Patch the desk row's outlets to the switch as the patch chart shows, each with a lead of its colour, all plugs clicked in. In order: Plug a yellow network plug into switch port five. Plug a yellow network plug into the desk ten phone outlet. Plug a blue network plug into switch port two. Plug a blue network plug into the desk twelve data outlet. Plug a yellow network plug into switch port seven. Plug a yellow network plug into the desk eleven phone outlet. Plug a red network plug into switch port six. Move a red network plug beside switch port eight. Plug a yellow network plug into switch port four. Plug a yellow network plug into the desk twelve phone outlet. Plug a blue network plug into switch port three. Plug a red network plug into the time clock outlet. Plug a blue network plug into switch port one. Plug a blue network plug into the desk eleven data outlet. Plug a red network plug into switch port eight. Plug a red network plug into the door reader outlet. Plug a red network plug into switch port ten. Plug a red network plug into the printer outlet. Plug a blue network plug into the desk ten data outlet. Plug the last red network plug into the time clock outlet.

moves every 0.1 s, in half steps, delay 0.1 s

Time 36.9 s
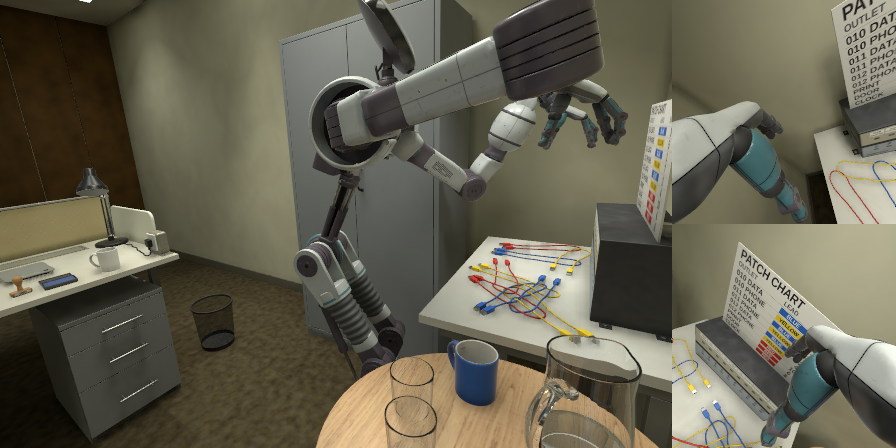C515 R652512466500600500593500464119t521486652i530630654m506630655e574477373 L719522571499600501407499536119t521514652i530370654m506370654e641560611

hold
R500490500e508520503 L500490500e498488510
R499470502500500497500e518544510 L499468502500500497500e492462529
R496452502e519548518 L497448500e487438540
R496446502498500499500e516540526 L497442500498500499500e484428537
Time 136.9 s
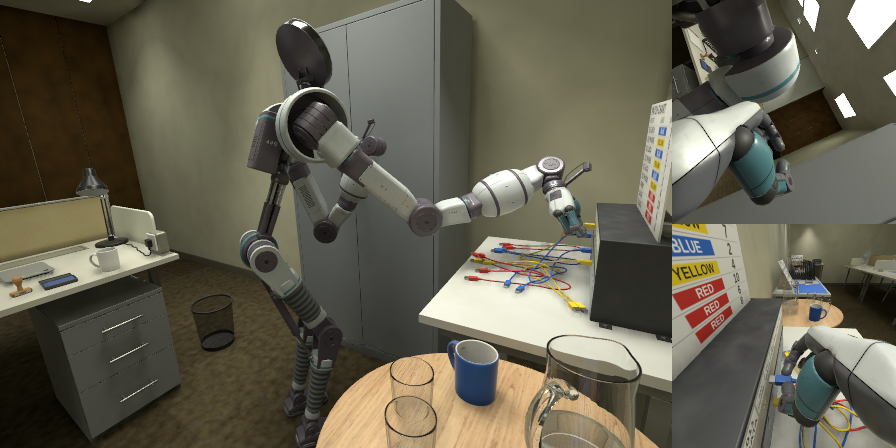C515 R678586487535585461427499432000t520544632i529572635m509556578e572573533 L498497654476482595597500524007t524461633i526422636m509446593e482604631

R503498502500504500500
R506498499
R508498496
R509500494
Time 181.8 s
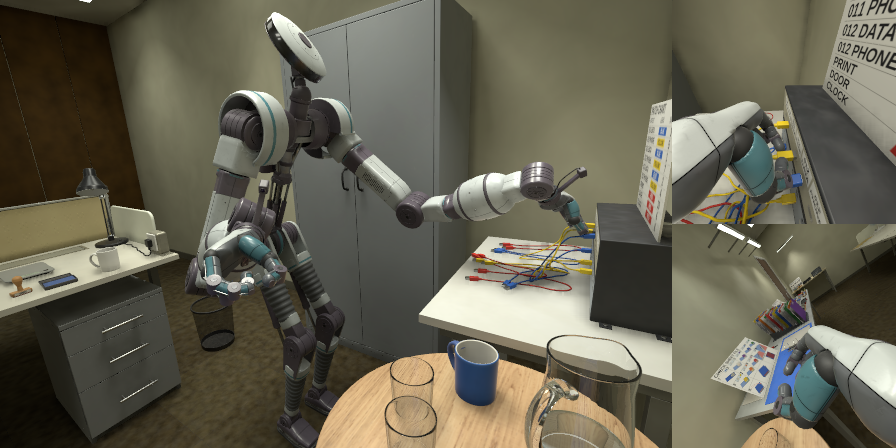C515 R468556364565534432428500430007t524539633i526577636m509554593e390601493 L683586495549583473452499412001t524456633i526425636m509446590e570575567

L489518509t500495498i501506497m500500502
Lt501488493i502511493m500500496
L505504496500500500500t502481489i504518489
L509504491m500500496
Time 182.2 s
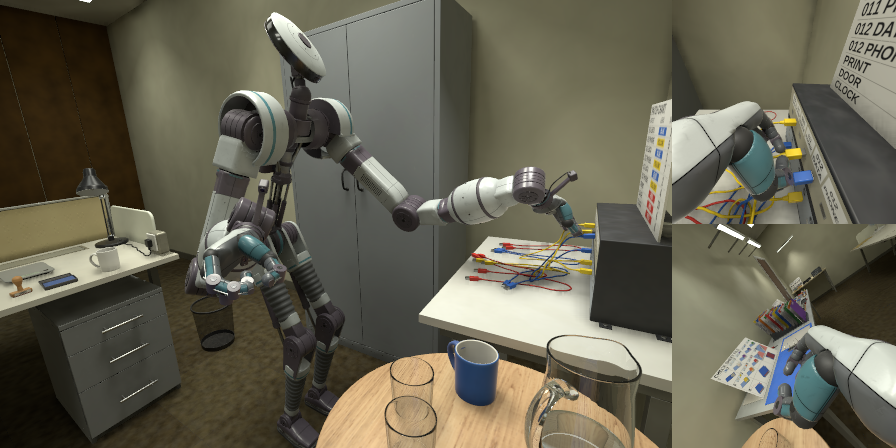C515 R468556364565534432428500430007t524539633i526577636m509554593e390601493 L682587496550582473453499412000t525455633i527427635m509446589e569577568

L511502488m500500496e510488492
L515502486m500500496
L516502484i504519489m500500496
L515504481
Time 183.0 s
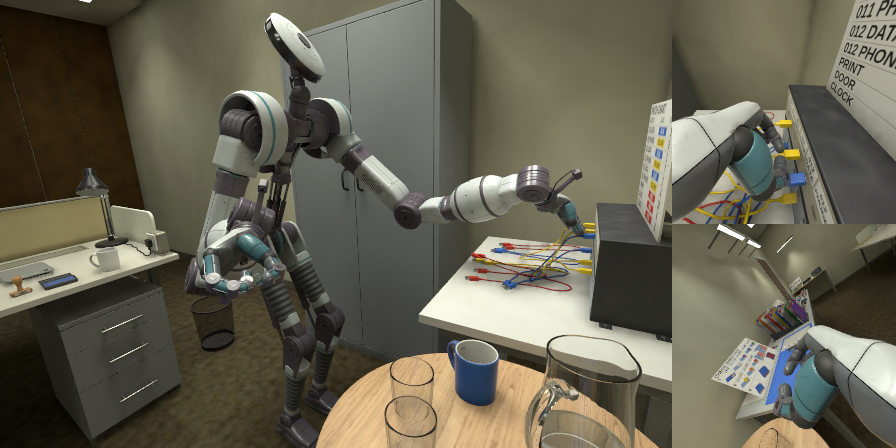C515 R467556365565534432428500430007t524539633i526577636m509554593e390601493 L684586495551582472453499412000t522453632i527426636m509445580e570575567

hold
hold
L503508495
L496508502
L495508504t504487493i502516491m500500503
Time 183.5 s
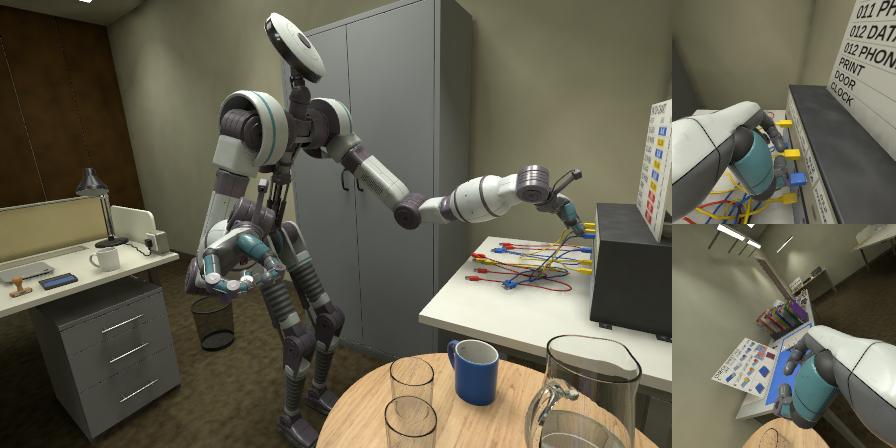C515 R467556364565534432428500431007t524539633i526577636m509554593e390601493 L684586495551582472453499412000t522453632i528426636m509444579e570576568

Lt502498498i500506496m500500507
L497506500t500505500i499499499m500503511
Lt500506500i499497499m500502510
Lt499506501i498496500m500500507
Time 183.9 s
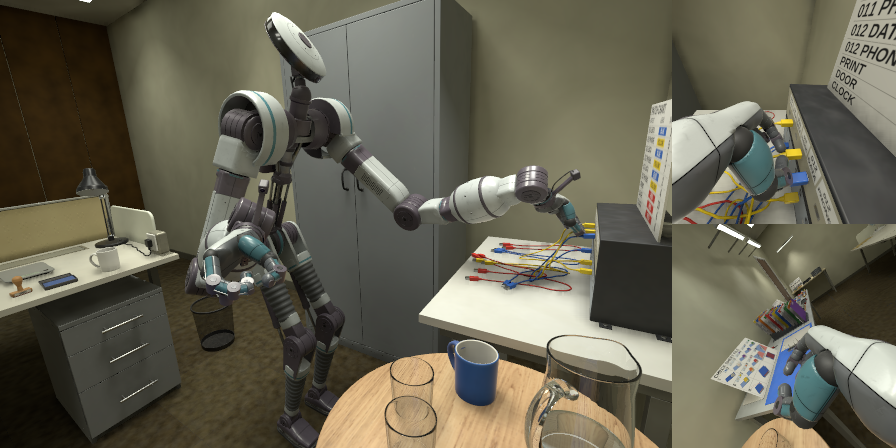C515 R467556364565534432428500431007t524539633i526577636m509554593e390601493 L683586495550582472453499412000t525455632i528427635m509447588e570576568

L498504499i499498500
Lt499505502
L491494496
L475472494
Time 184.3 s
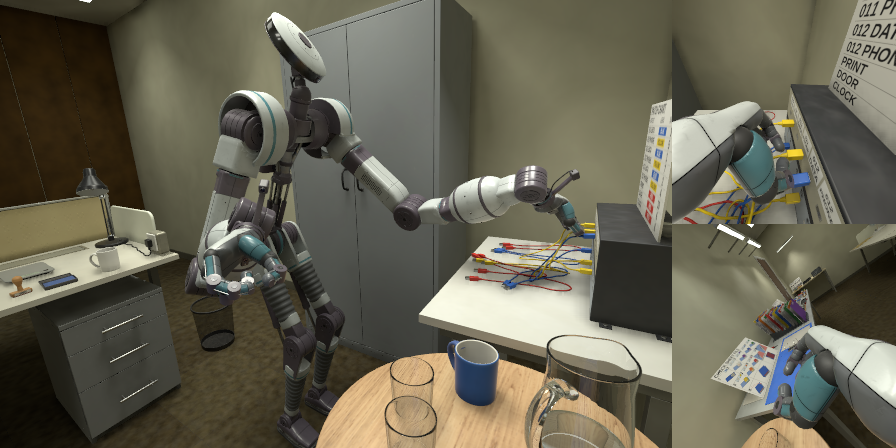C515 R468556364565534432428500430007t524539633i526577636m509554593e390601493 L683586496550582472453499412004t525459633i526424635m509446593e569576568

L450454480t499502501
L428444457t500498500e488502475
L414448438t500499499i500499500e483498461
L410454430e478496451
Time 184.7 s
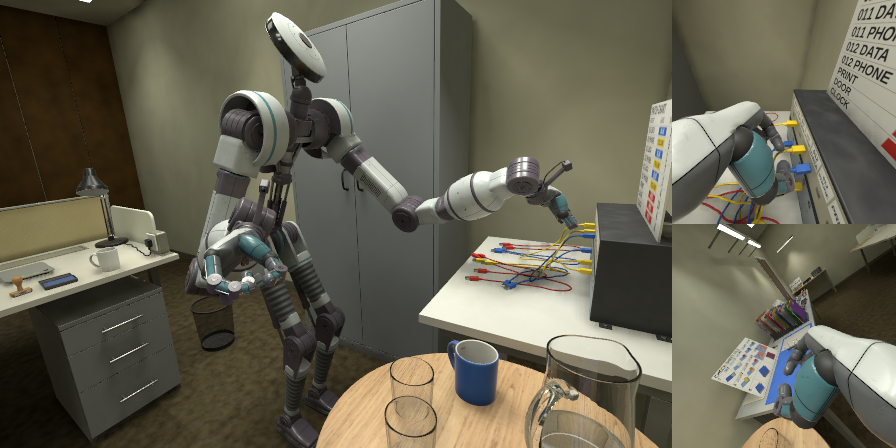C515 R468556364565534432428500431007t524539633i526577636m509554593e390601493 L670576489551582472453499412006t524461634i526424635m509446593e566577563

L412458424501504498500e474496450
L412464424498510496500i500499500e471504461
L413464425495518494500e469510474
L414466428494524491500e471514482
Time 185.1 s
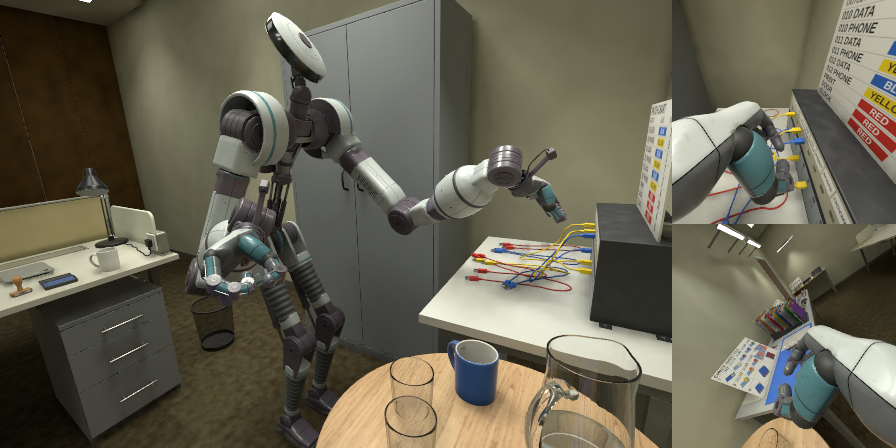C515 R468556364565534432428500431007t524539633i526577636m509554593e390601493 L651567473551580469448500414007t524461633i526422635m509446593e560578555

L416462429492526490500e475514490
L418462428491530489500e475514494
L422462431489532488500e477514498
L422462433486534488500e479516502
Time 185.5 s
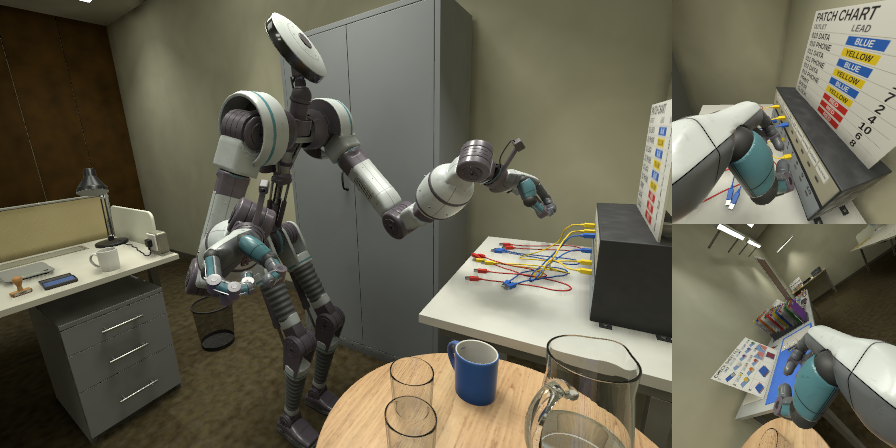C515 R468556364565534432428500431007t524539633i526577636m509554593e390601493 L633558457550573454432500427007t524461633i526422635m509446593e555581553

L423458436485536490500e483514503
L424454437485536490500e486510502
L426452438484538489500e495506507
L427450437482538490500e531490519
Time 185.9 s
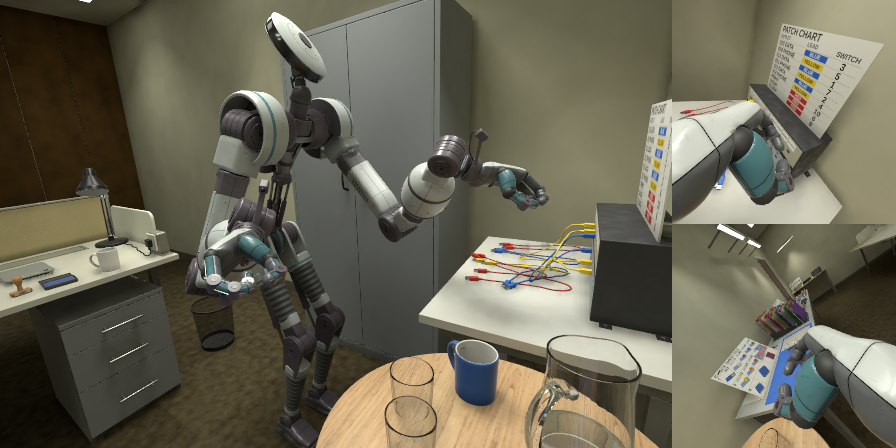C515 R468556364565534432428500431007t524539633i526577636m509554593e390601493 L615548442541564435415500447007t524461633i526422635m509446593e552583554

L429446441481538492500e573464532
L432444443482538495500e589448533
L433442446482538497500e583442524
L433436446482536497500e553456505
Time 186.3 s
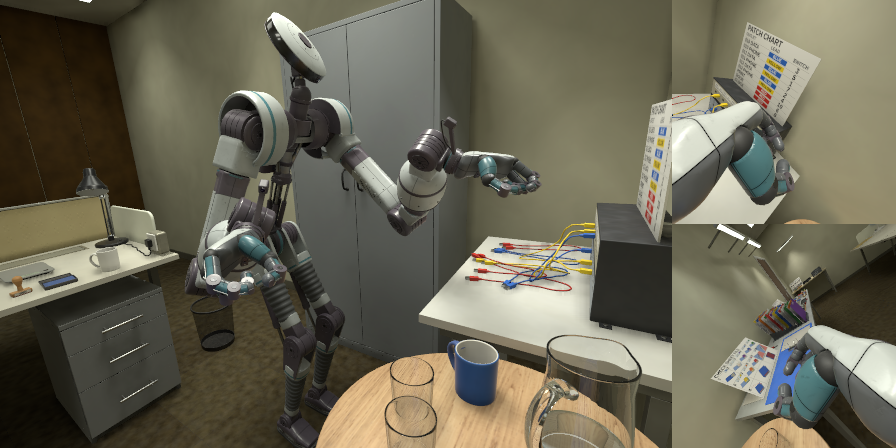C515 R468556364565534432428500430007t524539633i526577636m509554593e390601493 L599536428524552418404501472007t524461633i526422635m509446593e568573558

L432430448482534497500e521472488
L431426449483534500500e507478476
L436418453484532501500e515466471
L439414455487528501500e536444474
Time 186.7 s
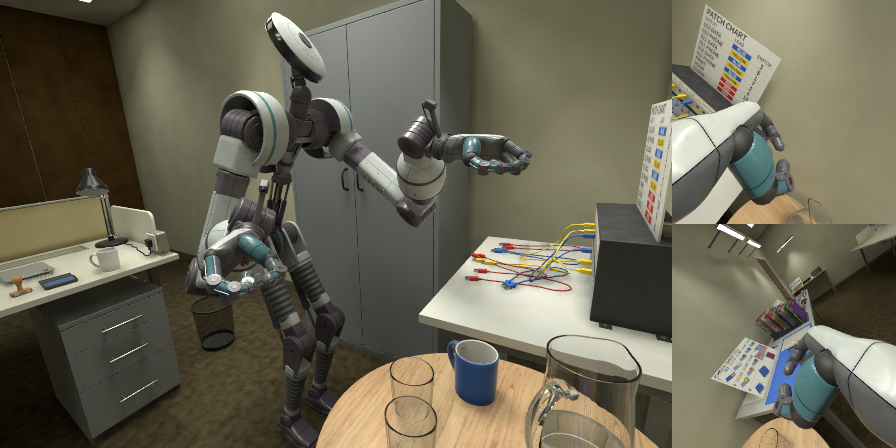C515 R468556364565534432428500431007t524539633i526577636m509554593e390601493 L583520416504541409400500496007t524461633i526422635m509446593e572567553

L444416461488520499500e530442467
L453424470493514500500e511456459
L460438477496508502500e500468458
L470450484
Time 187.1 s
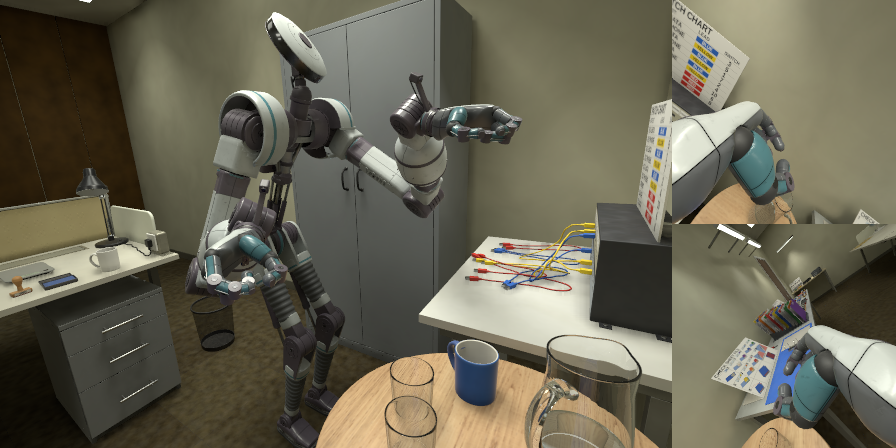C515 R468556364565534432428500431007t524539633i526577636m509554593e390601493 L570503408492535407400500509007t524461633i526422635m509446593e575556545

L484470491
L495488497
hold
hold
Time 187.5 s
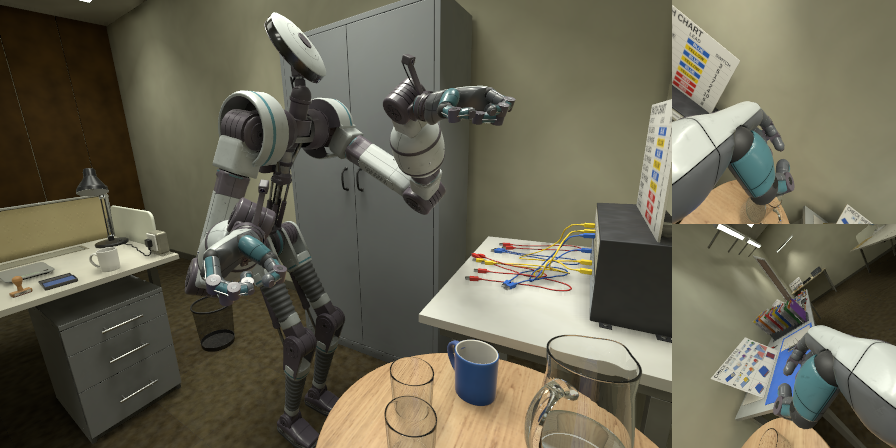C515 R468556364565534432428500431007t524539633i526577636m509554593e390601493 L567497406491535407400500510007t524461633i526422635m509446593e575554541

hold
L498500499e489510495
Le463532484
Le440546475
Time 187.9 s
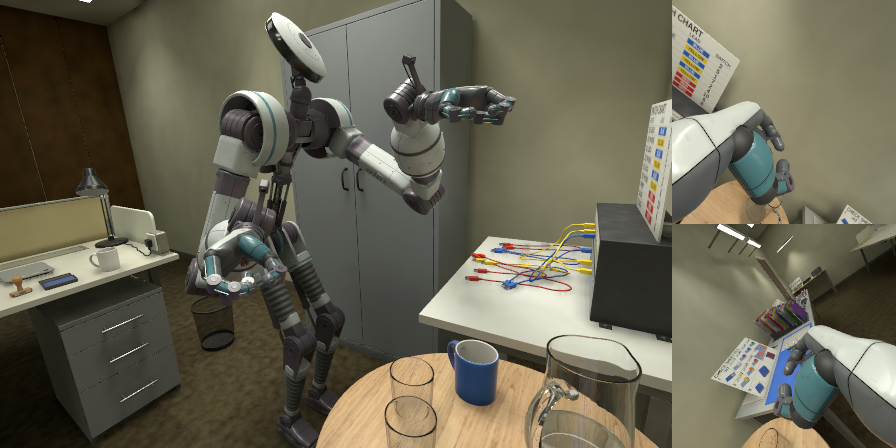C515 R468556364565534432428500431007t524539633i526577636m509554593e390601493 L567497406491535407400500510007t524461633i526422635m509446593e571557540

Le429548472
L500498500e427544471
L500500500e426542470
Le421538469
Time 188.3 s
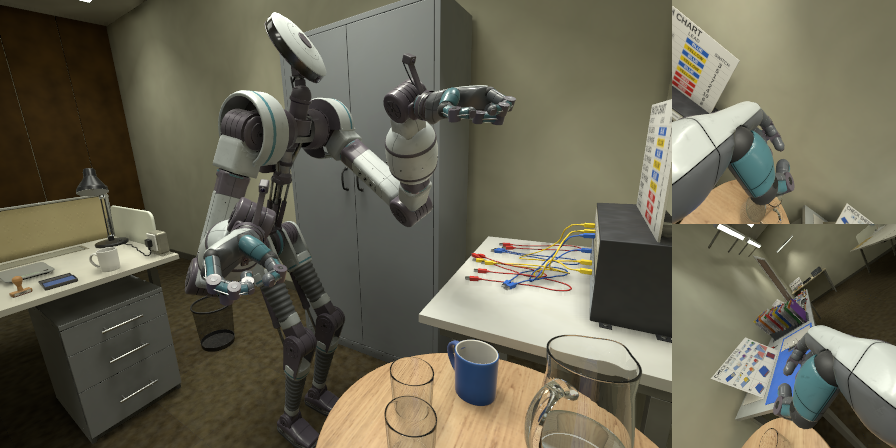C515 R468556364565534432428500431007t524539633i526577636m509554593e390601493 L567497406490535407401500510007t524461633i526422635m509446593e556567534

Le419532470
Le426526473
L500502500e455516484
Le485506494
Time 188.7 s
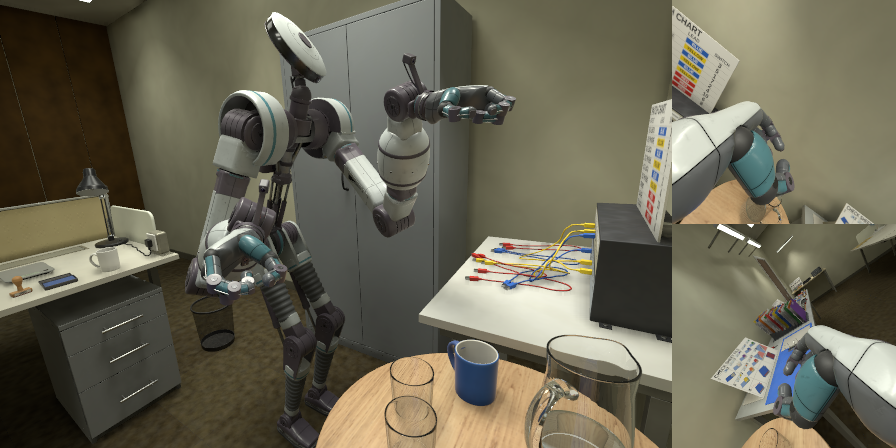C515 R468556364565534432428500431007t524539633i526577636m509554593e390601493 L567497406490535407401500510007t524461633i526422635m509446593e542572528

hold
hold
hold
L499500502487500501500e510512521
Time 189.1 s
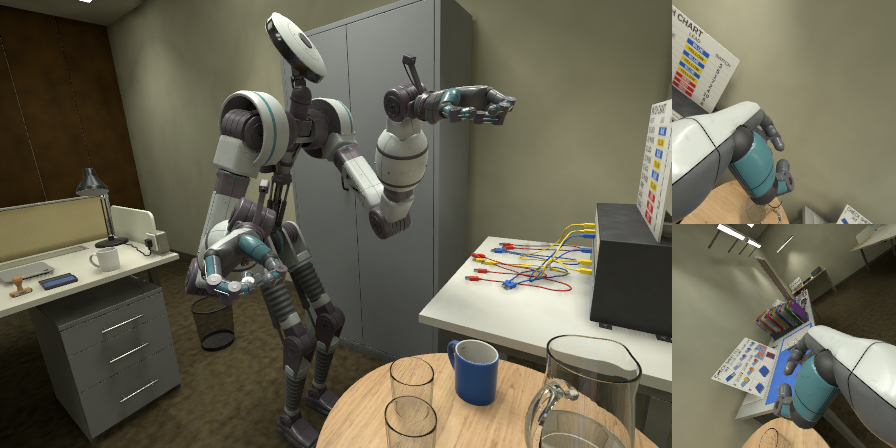C515 R468556364565534432428500430007t524539633i526577636m509554593e390601493 L567497406491535407400500510007t524461633i526422635m509446593e541572528

L500502503474500502500e521524544
L502506504461500504500e525536562
L502506504451500504500e521540568
L500508503453502504500e519534564
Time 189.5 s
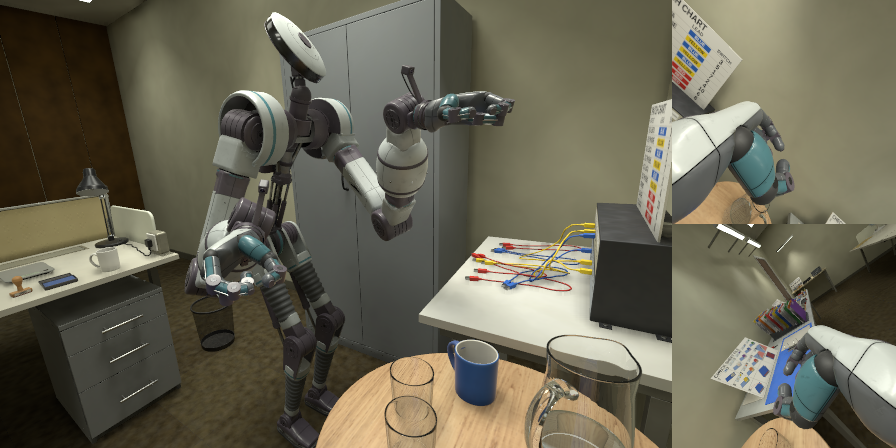C515 R468556364565534433428500430007t524539633i526577636m509554593e390601493 L567497406491513401400500509007t524461633i526422635m509446593e546578540

L499506502459502503500e516522550
L499506502469502503500e514514536
L499506502476502503500e512508525
hold
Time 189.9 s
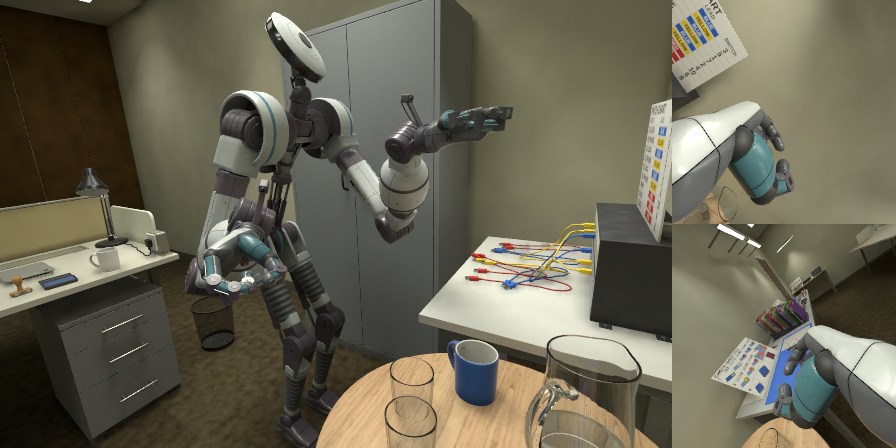C515 R468556364565534433428500430007t524539633i526577636m509554593e390601493 L567497407490487401400500510007t524461633i526422635m509446593e549582548

hold
hold
hold
B500500502
B500500508
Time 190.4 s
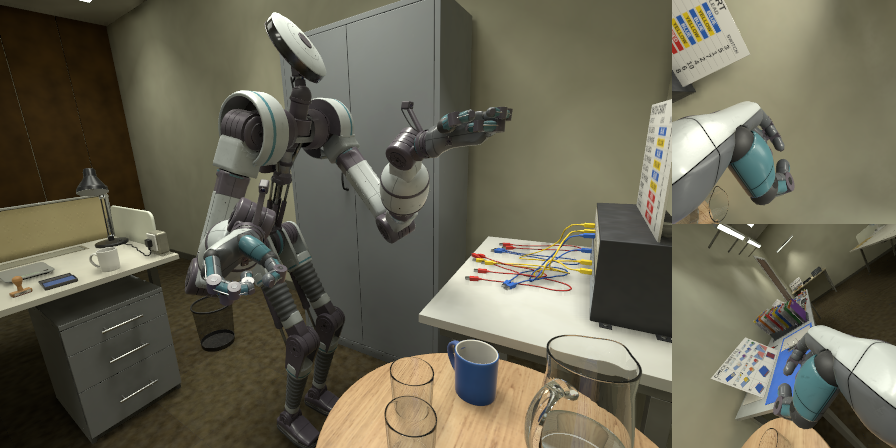C515 R468556364565534432428500430007t524539633i526577636m509554593e390601493 L567497407490483402401500510007t524461633i526422635m509446593e550582549

B500500518
B500500528
B500500537
B500500545
